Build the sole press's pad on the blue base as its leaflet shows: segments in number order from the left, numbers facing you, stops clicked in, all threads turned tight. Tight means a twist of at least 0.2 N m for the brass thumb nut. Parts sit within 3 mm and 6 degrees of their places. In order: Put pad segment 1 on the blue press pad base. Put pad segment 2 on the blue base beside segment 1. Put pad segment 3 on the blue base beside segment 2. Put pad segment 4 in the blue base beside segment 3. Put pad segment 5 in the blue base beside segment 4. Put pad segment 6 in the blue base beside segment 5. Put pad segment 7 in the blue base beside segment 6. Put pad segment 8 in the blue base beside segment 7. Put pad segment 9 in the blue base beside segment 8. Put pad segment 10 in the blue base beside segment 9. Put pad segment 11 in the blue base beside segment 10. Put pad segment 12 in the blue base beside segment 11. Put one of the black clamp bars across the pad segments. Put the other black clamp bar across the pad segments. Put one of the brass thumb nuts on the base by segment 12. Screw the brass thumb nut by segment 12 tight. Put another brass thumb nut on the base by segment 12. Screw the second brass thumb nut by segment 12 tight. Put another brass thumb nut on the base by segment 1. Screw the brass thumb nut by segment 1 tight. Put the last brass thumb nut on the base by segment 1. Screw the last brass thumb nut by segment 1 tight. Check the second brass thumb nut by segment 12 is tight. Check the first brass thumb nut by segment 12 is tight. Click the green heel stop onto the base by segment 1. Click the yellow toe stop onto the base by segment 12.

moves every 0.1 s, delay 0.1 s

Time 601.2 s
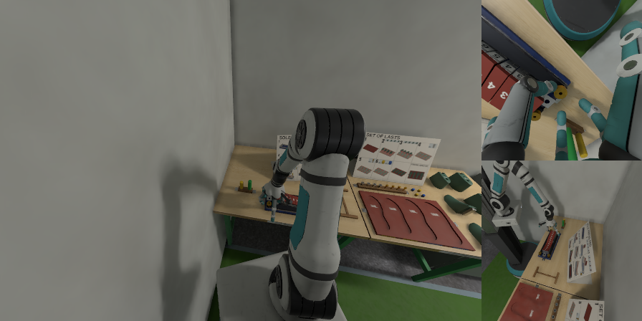C543 R543690374489599495407492536059t500474647i612464629m525535648r474535648l389464630e546545318

Rm510514501r490514501
Rm510514500r490514500
Rm510514499r490514499
Rm510514498r490514498
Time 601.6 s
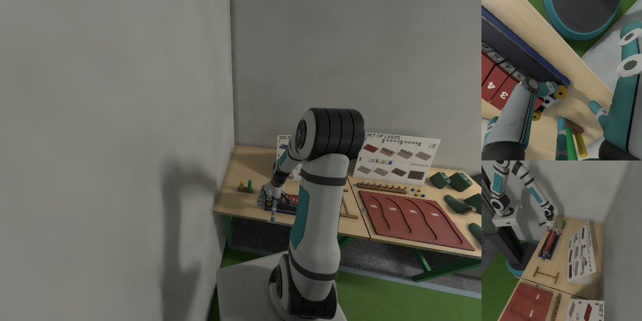C543 R543690374489599495407492536084t500476646i612464629m537550650r463551650l389464630e546545318

Rm510514497r490514497
Rm510514496r490514496
Rm510514495r490514495
Rm510513494r490513494
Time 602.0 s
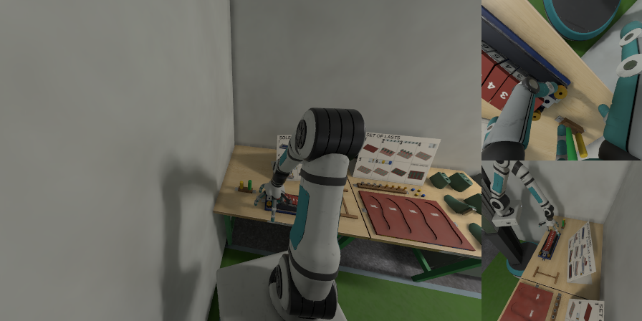C543 R543690374489599495407492536111t500476646i612464629m549567647r451567647l389464630e546545318

R501498499500501500500m510513493r490513493
R501490499500507499500m509513492r491513492
R500481499500514497500m509513491r491513491
R500474497501523496500m508511491r493510492
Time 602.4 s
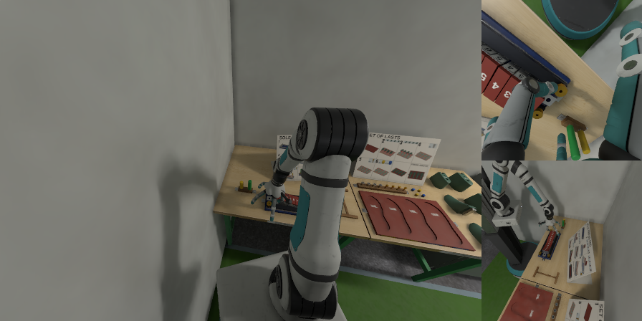C543 R543688374490599496410493543136t500476646i612464629m560582639r440582639l389464630e546544317

R500469496502532495500m506508493r495507494
R500468495502537494500m504506495r496505496
R500471494503538494500
R500473493504539495500t500502499m503504497r497504497
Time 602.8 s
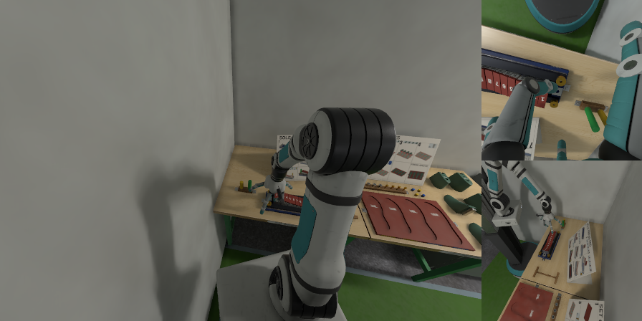C543 R543675372498600502441497580150t500476646i612464629m566591632r434590633l389464630e543537304

R500475490505539496500m503504497r497504497
R501480485506539497500t500503499
R501485481506537498500t500502498m501501499
R501491479506534499500
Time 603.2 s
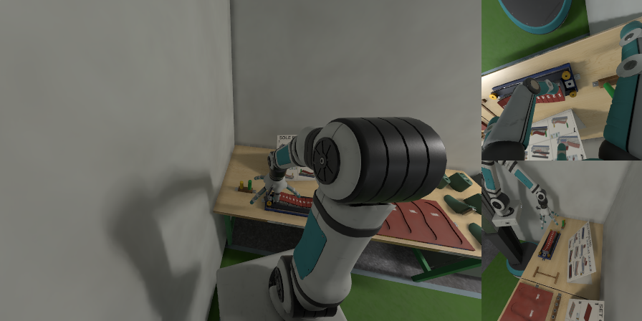C543 R544665367507599509495491599156t500478645i612464629m569595629r431595629l389464630e542533289

R501496480506530499500t500501499
R502499489506526499500t500501499
R503501501505523499500
R504509510506525500500
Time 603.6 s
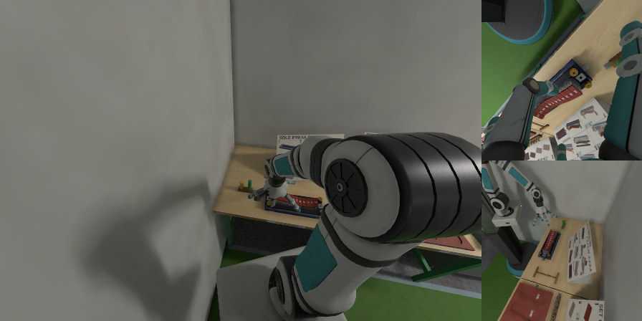C543 R544663362514598514538482591155t500479644i612464629m569595629r431595629l389464630e542532279

R503518516508529501500
R502533514508525500500
R501545510506518500500
R500548505503510501500
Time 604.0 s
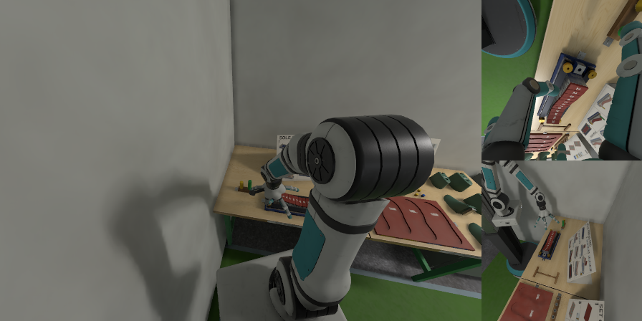C543 R545674367520596518568473568154t500480643i612464629m569595629r431595629l389464630e540533291

R501545503
R501534500501500500500
R501523499
R500511498
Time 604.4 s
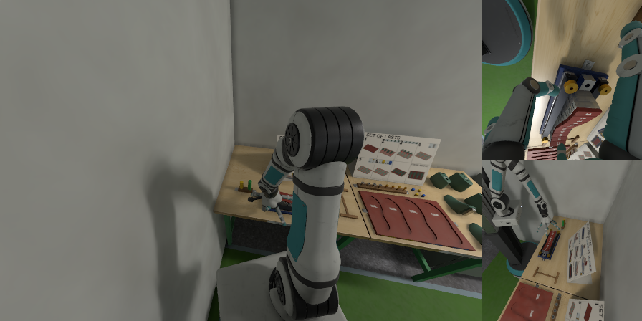C543 R545692369521596518572473564154t500480643i612464629m569595629r431595629l389464630e538540310

hold
R501499499
hold
hold
R503498512
